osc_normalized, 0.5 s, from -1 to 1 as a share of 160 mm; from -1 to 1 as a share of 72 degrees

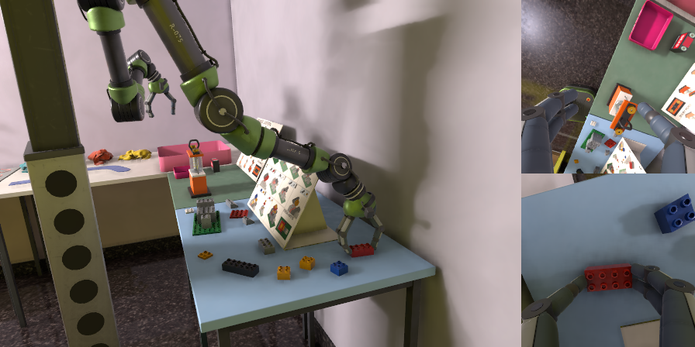R 564 -369 23, -6 -11 -99, -93 36 1, 58, tips 0 -36 145, 12 38 147, -12 38 146. L 325 613 363, 0 0 -100, 100 8 0, 84, tips 0 51 146, 12 -50 147, -12 -50 147. Base. Camera -111 -1032 492, 47 84 -26, 86 -50 -6

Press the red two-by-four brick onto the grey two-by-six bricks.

[-0.002, 0.002, 0.127, 0.000, 0.000, 0.000, 0.33, 0.000, 0.000, 0.000, 0.000, -0.014, -0.006, 0.000, -0.014, -0.006, 0.000, 0.000, 0.000, 0.000, 0.000, 0.000, -0.34, 0.000, 0.000, 0.000, 0.000, 0.000, 0.000, 0.000, 0.000, 0.000, 0.000, 0.000, 0.000]
